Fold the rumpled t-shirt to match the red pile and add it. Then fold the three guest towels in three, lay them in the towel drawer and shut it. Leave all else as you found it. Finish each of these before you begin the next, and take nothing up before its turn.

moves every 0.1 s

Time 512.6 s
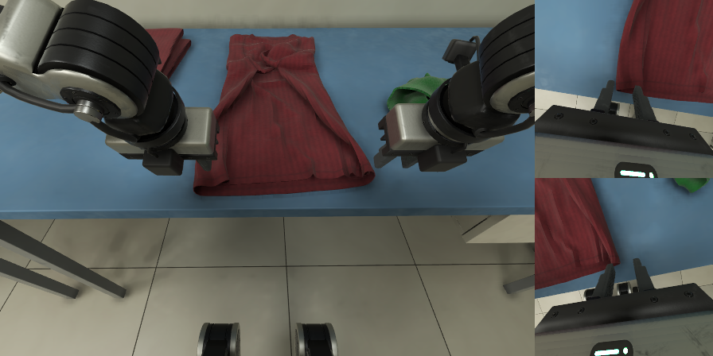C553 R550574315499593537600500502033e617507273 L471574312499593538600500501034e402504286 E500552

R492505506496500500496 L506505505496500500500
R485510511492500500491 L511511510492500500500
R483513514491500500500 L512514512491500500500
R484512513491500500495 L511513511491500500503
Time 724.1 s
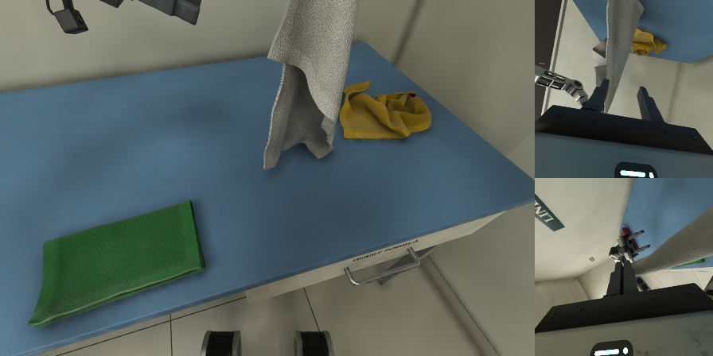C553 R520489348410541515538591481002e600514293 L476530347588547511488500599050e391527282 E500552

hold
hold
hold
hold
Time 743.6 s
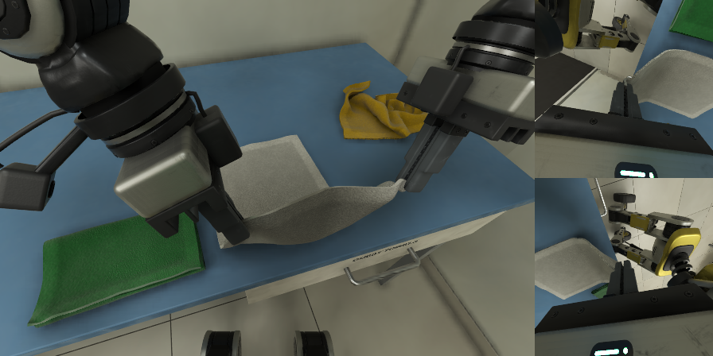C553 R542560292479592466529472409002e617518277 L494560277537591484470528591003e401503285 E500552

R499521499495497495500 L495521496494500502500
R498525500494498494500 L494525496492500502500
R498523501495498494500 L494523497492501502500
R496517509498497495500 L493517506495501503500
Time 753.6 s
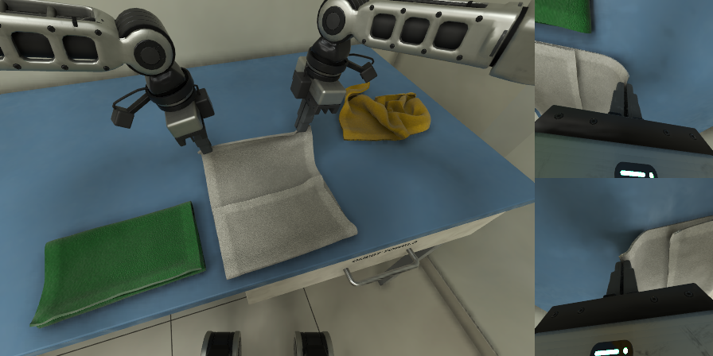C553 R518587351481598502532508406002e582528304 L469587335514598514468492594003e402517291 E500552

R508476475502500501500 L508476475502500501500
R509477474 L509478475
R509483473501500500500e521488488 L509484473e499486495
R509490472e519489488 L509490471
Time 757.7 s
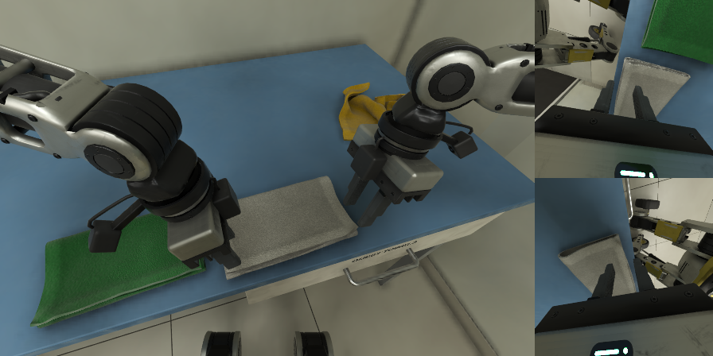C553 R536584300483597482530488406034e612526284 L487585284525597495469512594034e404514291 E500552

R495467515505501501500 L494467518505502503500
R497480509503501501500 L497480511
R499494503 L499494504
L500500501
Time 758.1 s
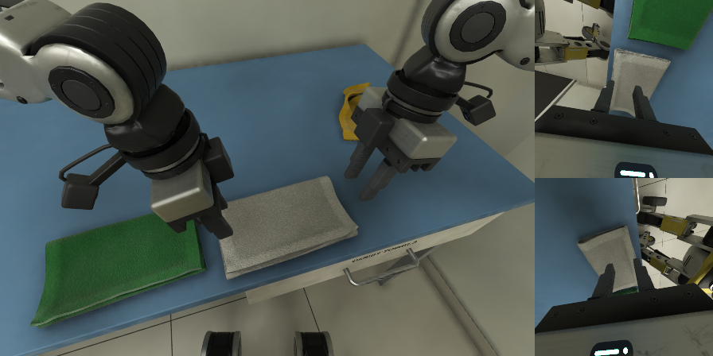C553 R534575304482598487529493405034e612522285 L485575289522598499471507595034e402509289 E500552

hold
R500500500
hold
B500500503
B500500512
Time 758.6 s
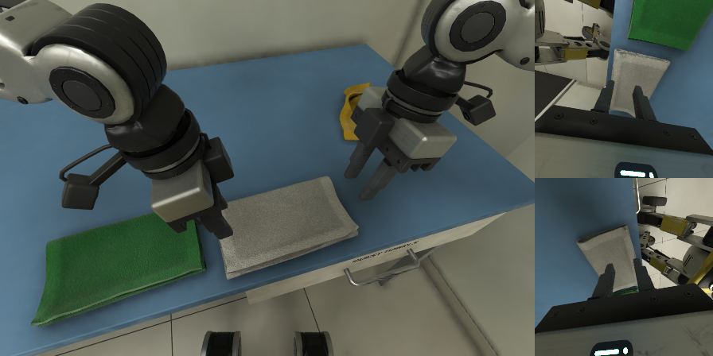C553 R534575304482598487529493405034e612522284 L485575289522598499471507595034e402509289 E500552

B500500525
R499500500 L499500500 B500500538
B500500550
B500500559
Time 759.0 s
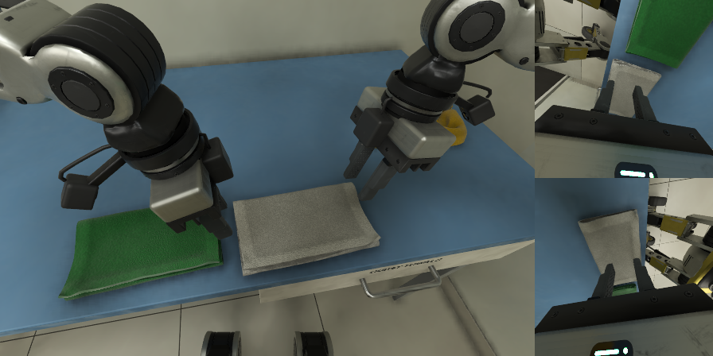C553 R534575304482597487529493405034e613522282 L485575289522598499471507595034e404509291 E500552

B500500566
R499500500 B500500570
B500500573
B500500573
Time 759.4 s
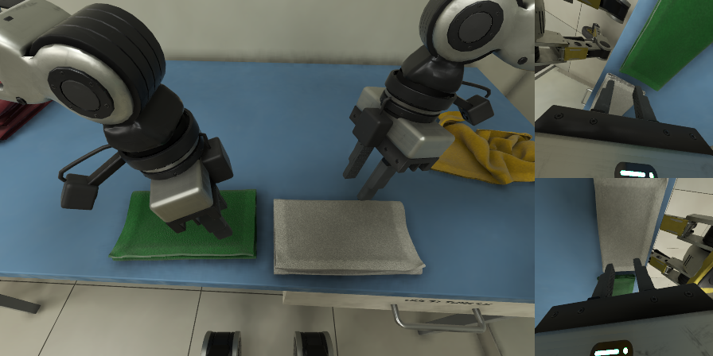C553 R534575304482598487529493405034e613522282 L485575289522598499471507595034e404509291 E500552

B500500570
B500500565
B500500558
B500500548
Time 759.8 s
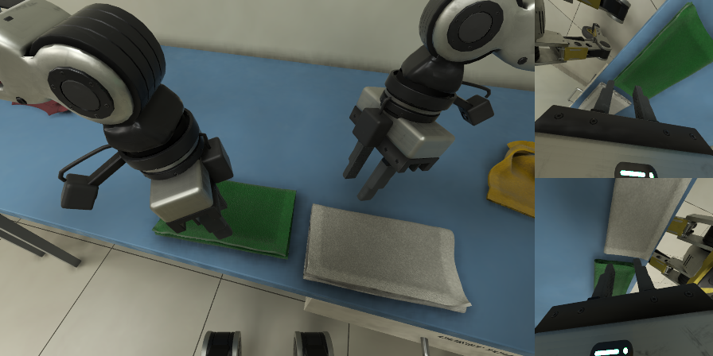C553 R534575304482598487529493405034e612522283 L485575289522598499471507595034e403509290 E500552

R501500500 B500500537
B500500525
B500500512
R501500500 B496500503
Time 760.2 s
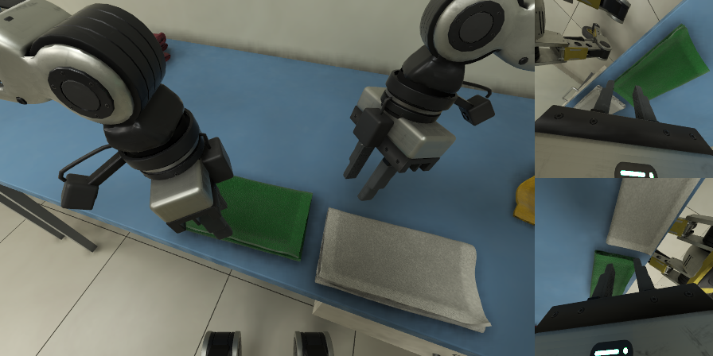C553 R534575304482598487529493405034e611522285 L485575289522598499471507595034e402509289 E500552

L501500500 B486500499
B473500499
B461500500
B452500501
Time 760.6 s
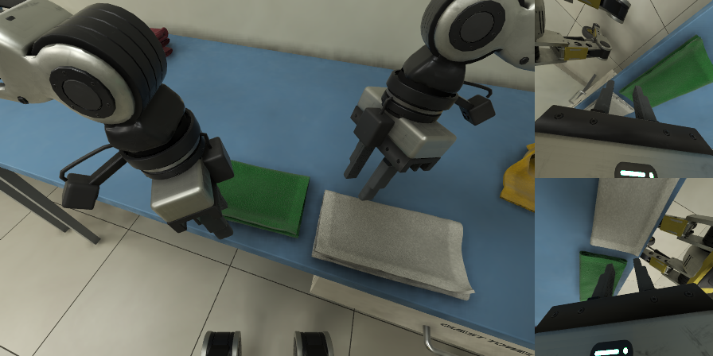C553 R534575304482597487529493405034e611522287 L485576289522598499471508595034e402509291 E500552

B445500501
B440500500
B438500500
B439500500
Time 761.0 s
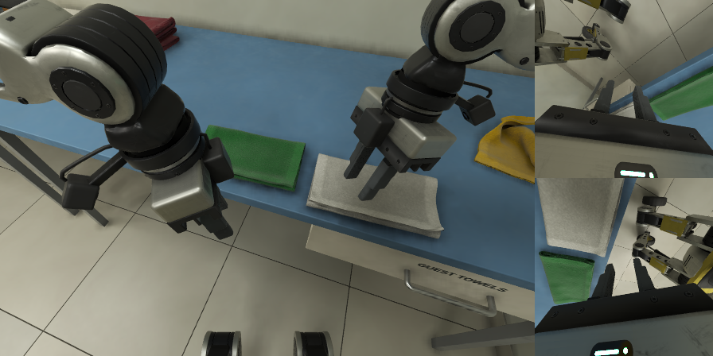C552 R534575304482598487529493405034e611522288 L485575289522598499471507595034e402509292 E500552

B443500500
B450500500
B458500500
B468500500
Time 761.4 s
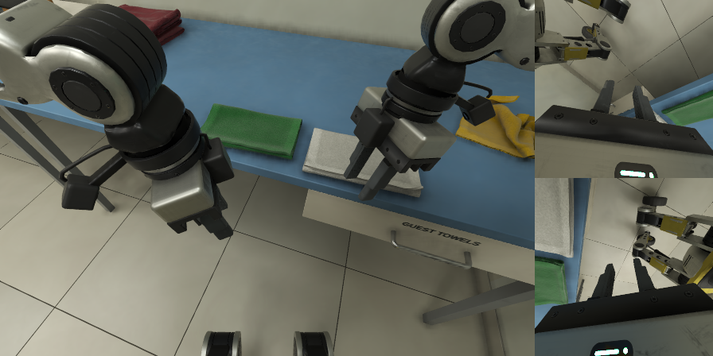C552 R534575304482598487529493405034e611522287 L485575289522598499471507595034e402509291 E500552

B480500500
hold
B500500496
B501500489
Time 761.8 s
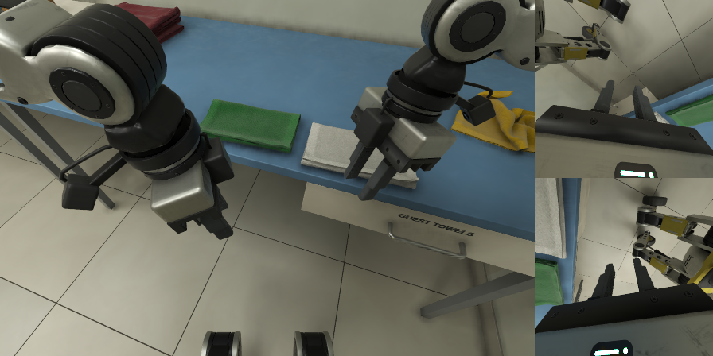C553 R534575304482598487529493405034e611522285 L485576289522598499471507595034e402509288 E500552

B500500480
B500500472
B500500465
R501500500 B499500458
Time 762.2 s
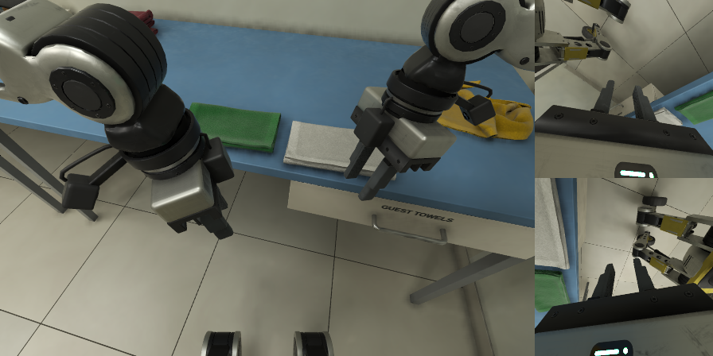C553 R534575304482598487529493405034e610522286 L485575289522598499471507595034e401509287 E500552

B499500451
B500500445
L501500501500501500500 B500500440
B500500434
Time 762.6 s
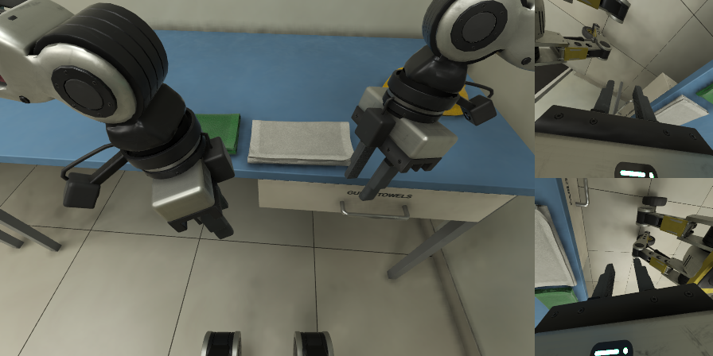C553 R535575304482598487529493405034e610522287 L486575289522598499472507596034e401509286 E500552

B500500430
B500500426
B500500423
B500500421
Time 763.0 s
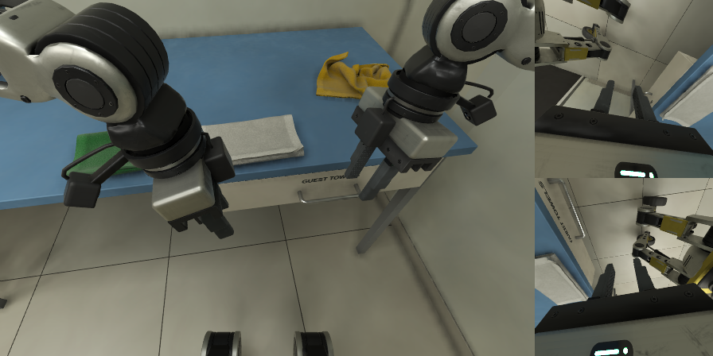C553 R534575304482598487529493405034e610522288 L486575289522598499472507596034e400509286 E500552

B500500420
B500500420
R500500499 B500500420
B500500421
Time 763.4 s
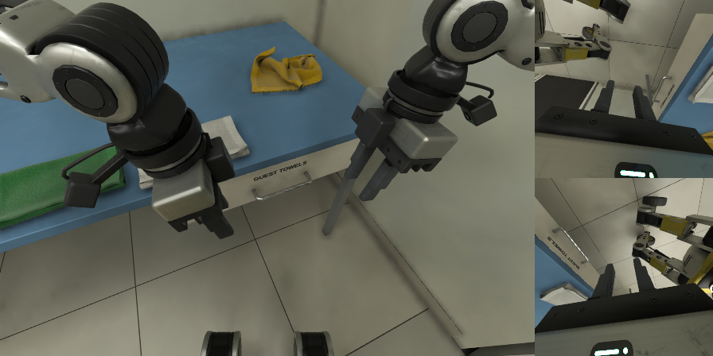C553 R534575304482598487529493405034e610522288 L486575289522598499472507596034e400509286 E500552

B500500423
B500500425
B500500429
B500500433
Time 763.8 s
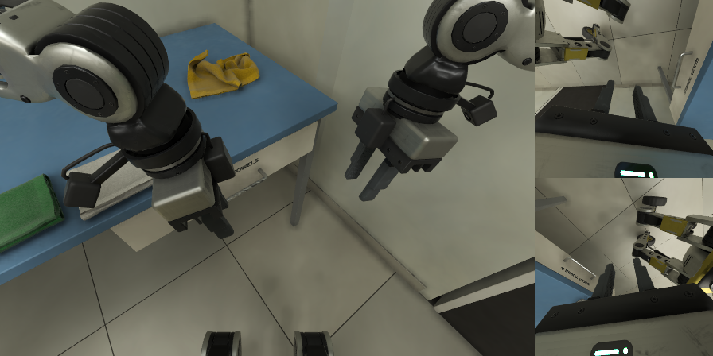C553 R534575304482597487529493405034e612522284 L486575289522598499472507596034e402509289 E500552

B500500438
B500500444
B500500450
B500500456
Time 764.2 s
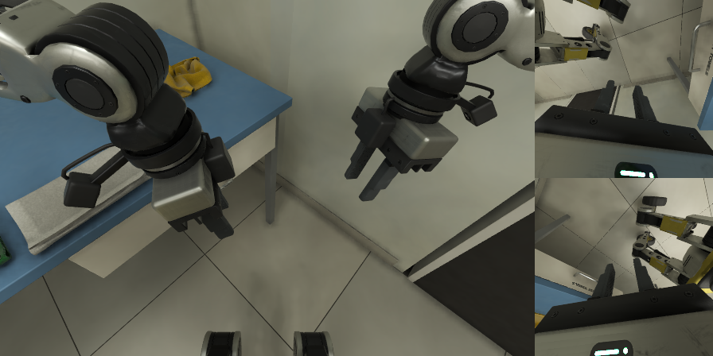C553 R534575304482597487529493405034e611522286 L486575289522598499472507596034e401509287 E500552

B500500463
L499500499 B500500471
R499500501 B500500479
B500500486
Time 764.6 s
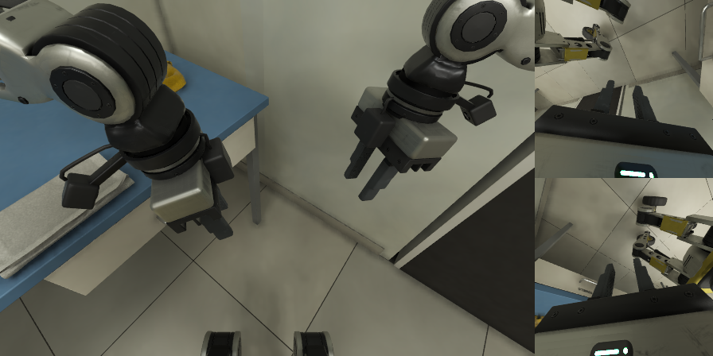C553 R534575304482598487529493405034e611522285 L485575289522598499472507596034e402509288 E500552

hold
B505500505
B513500517
L499501502500499500500 B523500530
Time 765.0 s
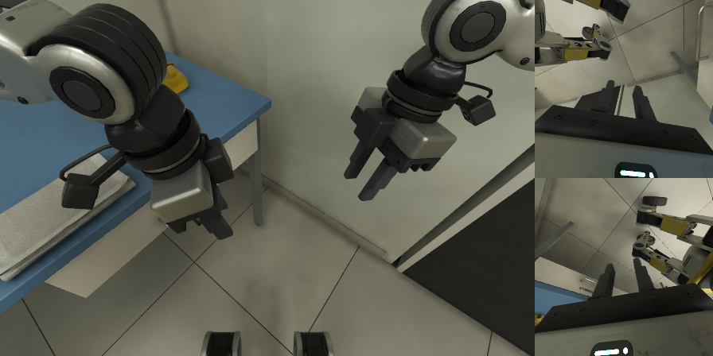C552 R534575304482598487529493405034e612522282 L485575289522598499471507596034e403509289 E500552

B533501541
R499500501 B541502551
L499500501 B548503560
L499500500 B553503567
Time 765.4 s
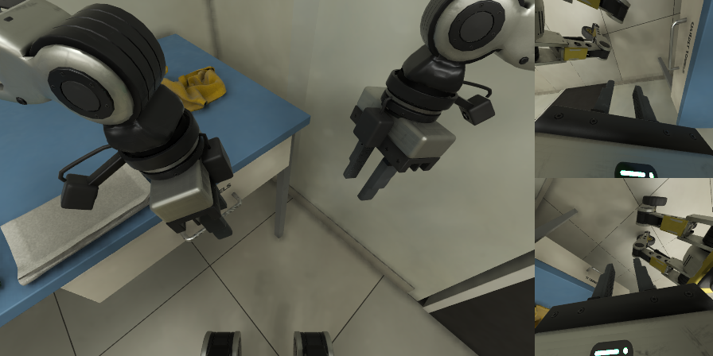C552 R534575304482598487529493405034e613522279 L485575289522598500471507595034e404509288 E500552

B556504571
B558504573
R499500500 B558504574
B556504572
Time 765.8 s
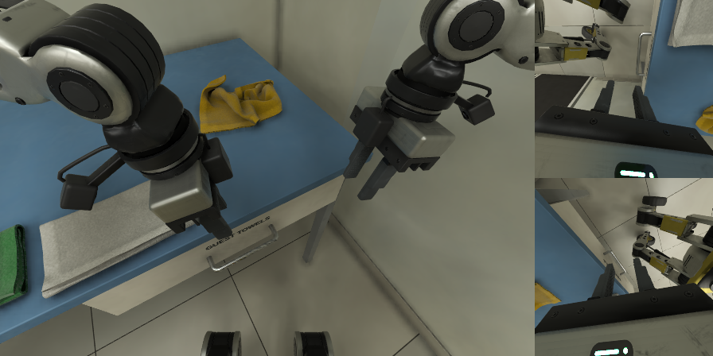C553 R534575304482597487529493405034e613522278 L485575289522598499471507595034e404509288 E500552

B553503567
B548503560
B541502552
B533502543
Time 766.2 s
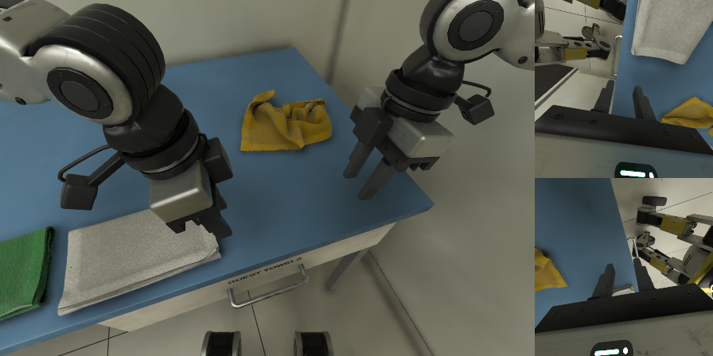C553 R534575304482597487529493405034e612522281 L485576289522598499471507595034e403509288 E500552

B524501532
R501500499 B515500519
L501499499
hold
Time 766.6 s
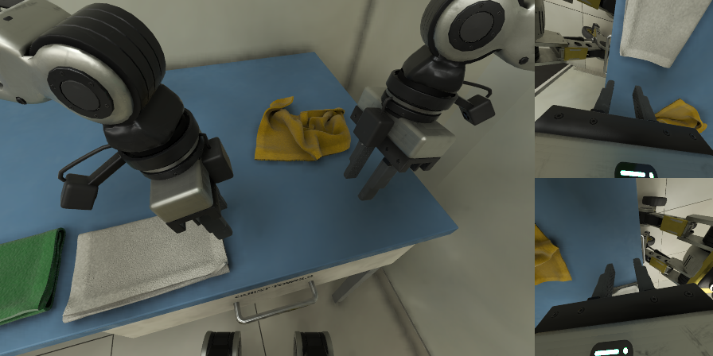C553 R534575304482597487529493405034e611522285 L485575289522598499471507595034e402509288 E500552

hold
hold
L500501501
hold
hold
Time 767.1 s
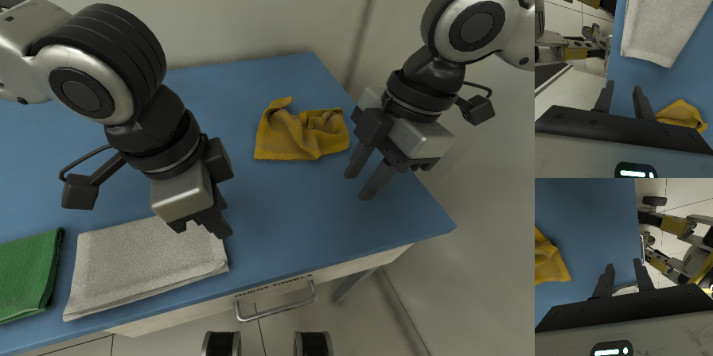C553 R534575304482598487529493405034e611522285 L485575289522598499471507595034e402509289 E500552

R500500503501500500500 L500500502500499500500
R501498516504498502500 L502501512500494501500
R502497530508496505500 L505502522500488502500
R502497536510496506500 L506502527501485503500
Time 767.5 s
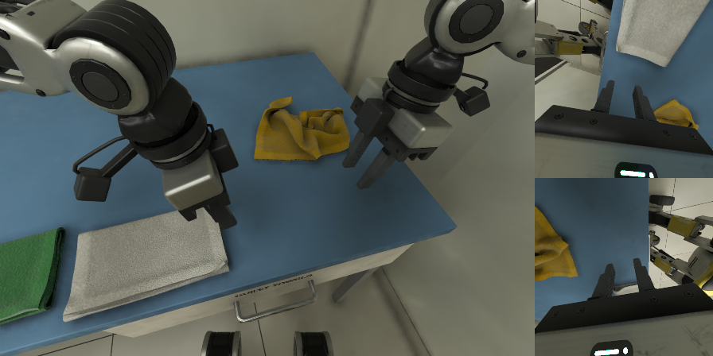C553 R535575311479597493532500405034e612523284 L486576294520598501462507592034e404509290 E500552

R502496536511496506500 L505502528501485503500
R502495537511496506500 L505501527501485502500
R502496537511496506500 L505502527501485502500
R501496536511496505500 L505502527501485503500
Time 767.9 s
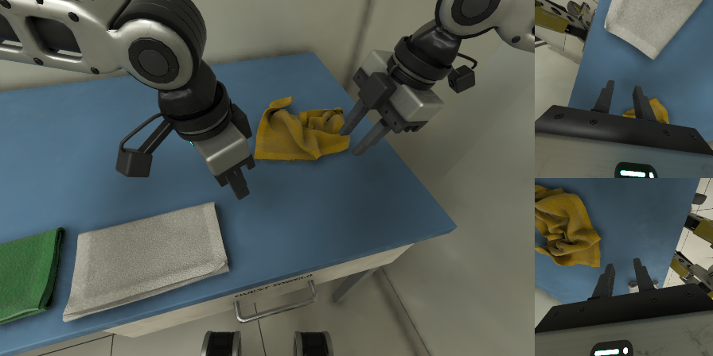C553 R535573327469595507537518409034e612525284 L488577306516599507441504581034e410509293 E500552

R501495536511497505500 L505502527501485503500
R502495536511496506500 L505502527501485503500
R502496535511495505500 L505502526501485502500e516497504
R499500528510493502500e495502505 L505504521501488501500
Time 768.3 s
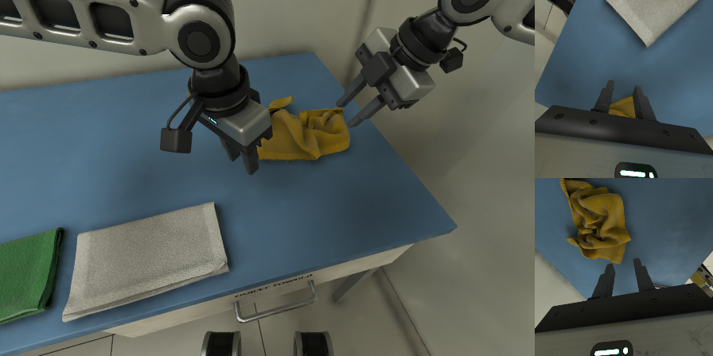C552 R535570343461590519541536416034e611527285 L490577318509599510424500565034e417507296 E500552

R496504521510490500500 L503506516501491500500
R495505519511488498500 L503508513501492499500
R495507518511488497500 L503509514501492499500
R495506518511488498500 L503509514501492500500
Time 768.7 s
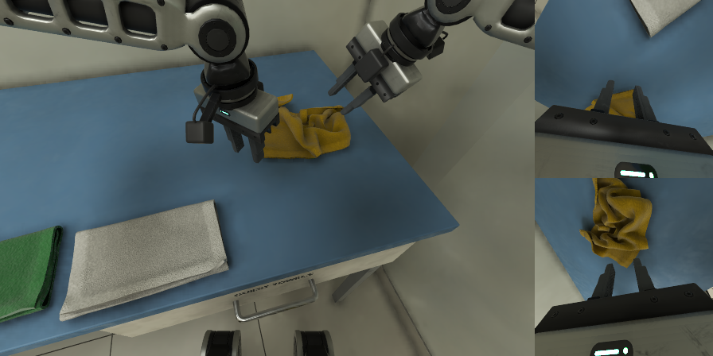C553 R533571352458587526555547431034e608527288 L492579325508599513416500554034e420508298 E500552

R495506518510488498500 L503508513501492500500
R496505518510489498500 L503508514501492500500
R495505518511489498500 L503508514501492500500
R495506518511488498500 L503508514501492499500
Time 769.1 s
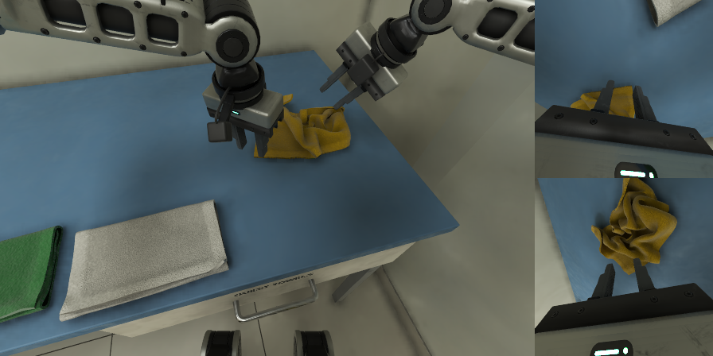C553 R531574360455584532567555451034e605530291 L493583331506599515410499543034e424510300 E500552

R495506518510488497500 L503508514501492499500
R495506518510488497500 L503509514501492500500
R495505517510488498500 L503508514502492500500
R495506517511489498500 L504508513502492500500
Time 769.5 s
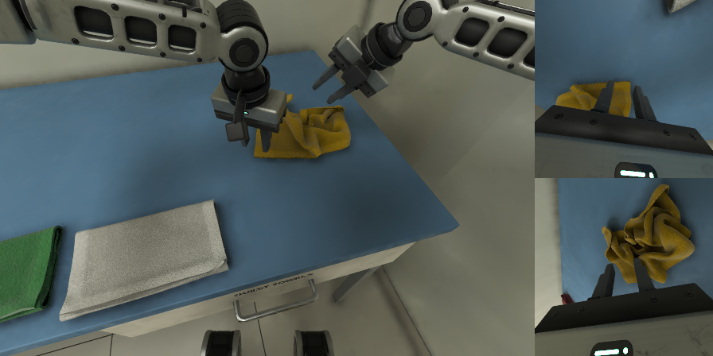C553 R529576367453581536576558470034e602534293 L494586337505598517405499533034e427513302 E500552

R495505518511489498500 L503508513501492499500e510502503
R495506518510488498500 L503508514501492499500
R495505517510488498503 L503508514501492500500
R495506517511488498500 L503509513501492500500
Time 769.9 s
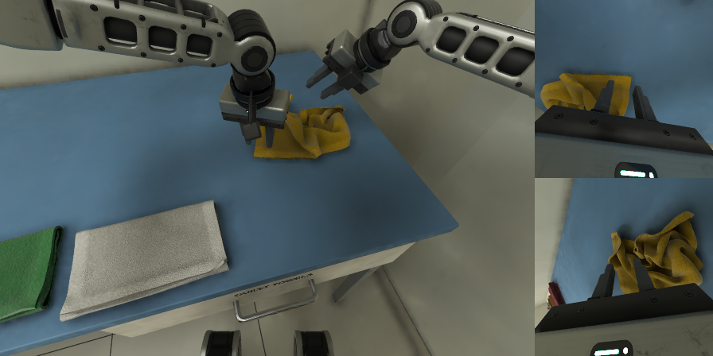C553 R526579376447575539581558497037e598537296 L496591344503598519402499519034e432515303 E500552

R495505518511488498500 L503508514501492499500
R495506517510488497500 L503508514501493499500
R495505516510489497500 L503508513501493500500
R497503509506494499500 L501505508501495500500
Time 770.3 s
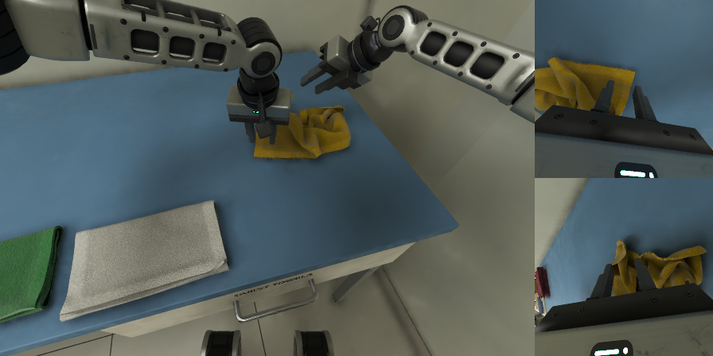C553 R524582383442571541581554521037e592542299 L497594350501598520400500507034e436518305 E500552

R499501503502498500500 L500501502
hold
hold
hold
hold
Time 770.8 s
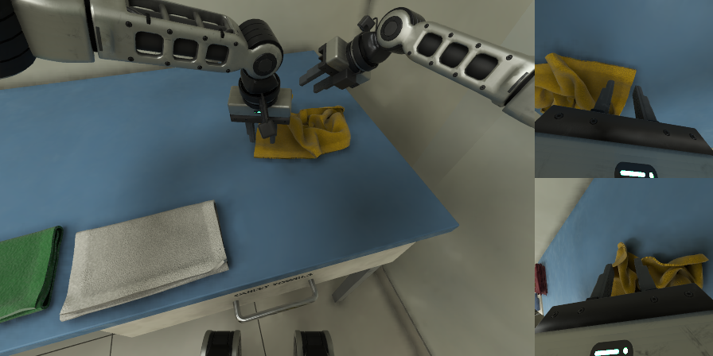C553 R523582384442570541581554524037e591542299 L497595350501598521400500506034e436519305 E500552

Re501496500
R500500499
hold
hold
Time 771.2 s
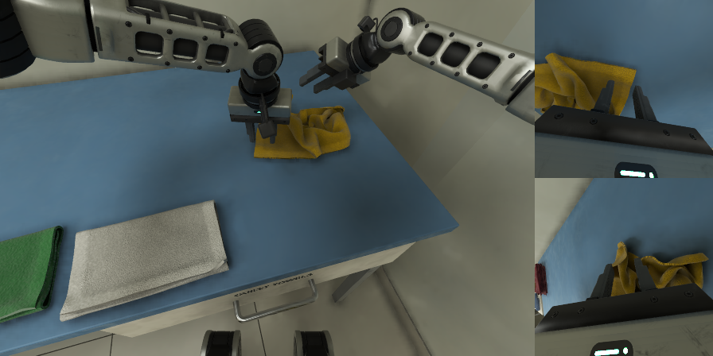C553 R523582384442570541581554524037e591541299 L497595350501598521400500506034e436519305 E500552

hold
R494508504500500500495 L497508502
R488517508500500500491 L495515503
R485521509 L493518504
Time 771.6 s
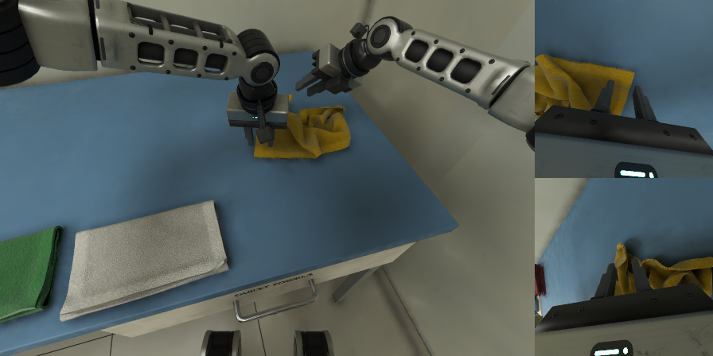C553 R521586386442570541581554524028e588543300 L496598351501598521400500506034e436521305 E500552

R486520508 L494516504
R489515507 L496512501
R492510505 L499507500
R493507505 L500505500
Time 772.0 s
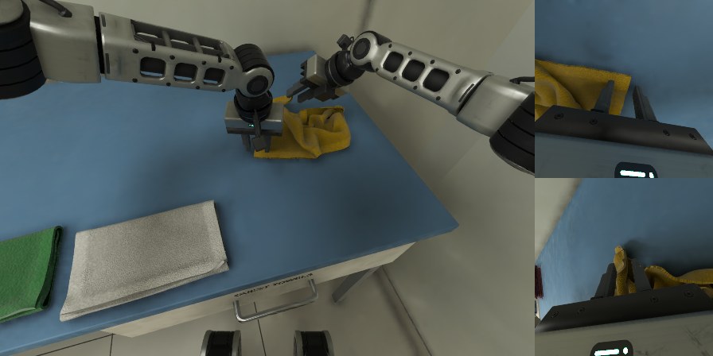C553 R515593389442570541581554524028e581547302 L494604352501598521400500506034e435524305 E500552

R493508505 L501504500
R494509505 L500505500
R494508504 L500504500
R496504502 L500502500
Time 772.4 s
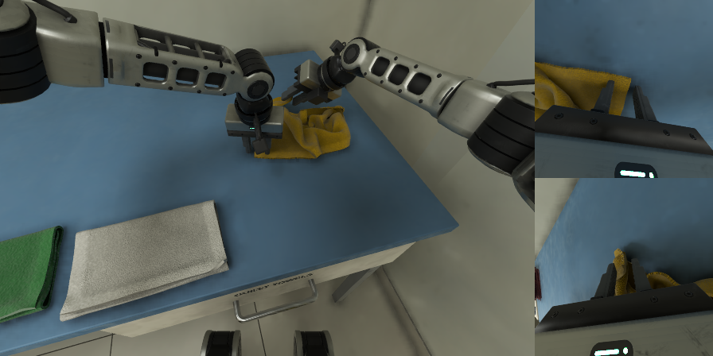C553 R512596391442570541581554524028e575548304 L494605352501598521400500506034e436525305 E500552

R499501501 L500502500
hold
hold
R499500500500500500496 L501502500500500500495
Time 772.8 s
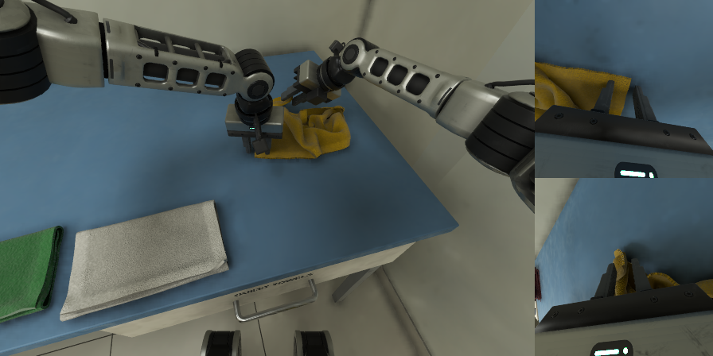C553 R512596391442570541581554524025e575549304 L494605352501598521400500506034e436525306 E500552

R500500500500500500492 L502502500500500500490
L503502499
R500500500500500500496 L503502499500500501494
L503502499e507498501
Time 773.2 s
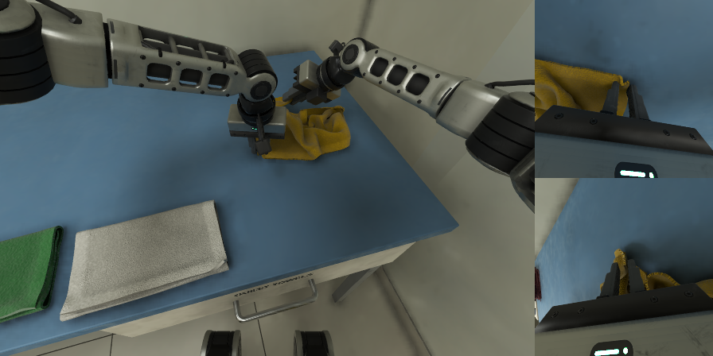C553 R512596391442570541581554524016e575549304 L495605352501598521400500506017e437525306 E500552

R500500500500500500496 L503502499499500500496
L503502500
R500500501500500500497 L503502500500500500495
L504502499
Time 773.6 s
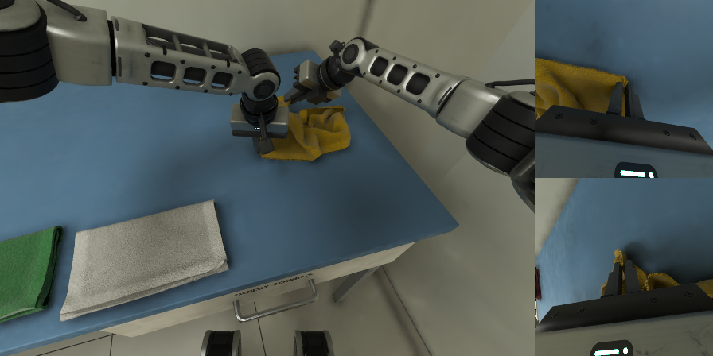C553 R512596391442570541581554524008e575549304 L496605352501598521400500506007e438525306 E500552

L503502499
R500501500
hold
R500500500500500500497 L501502500500500500497
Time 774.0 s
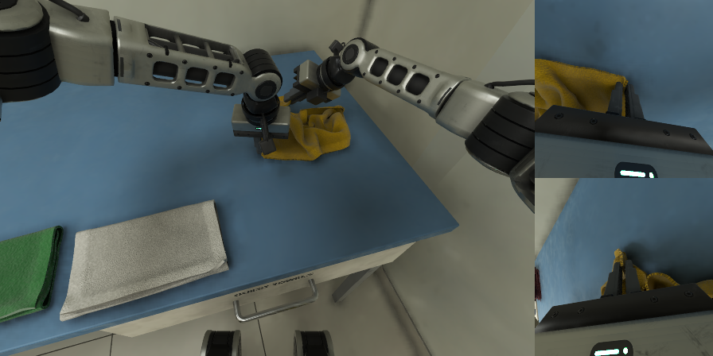C553 R512596391442570541581554524003e575549304 L497605352501598521400500506004e439525306 E500552

L501501500
R500500500500500500504 L500501499499500500503
R500501500500500500495 L500501499499500500495
L501501500
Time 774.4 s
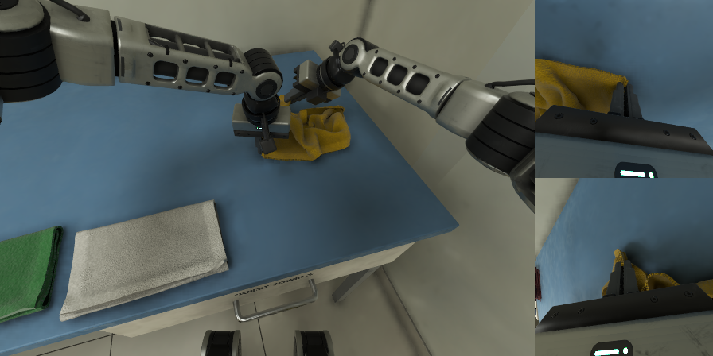C553 R512596391442570541581554524003e575549304 L497605352501598521400500505004e439525306 E500552

R501500500
hold
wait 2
R500499500 L500499500
R500494500 L502493501
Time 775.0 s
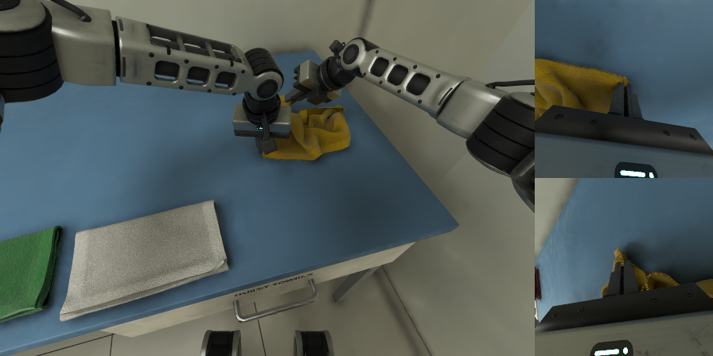C553 R512596391442570541581554524003e575549304 L497605352501598520400500505004e439525306 E500552

R501488500 L504487502
R502486499 L504484502
R502487499 L504484502
R501492499 L502490501
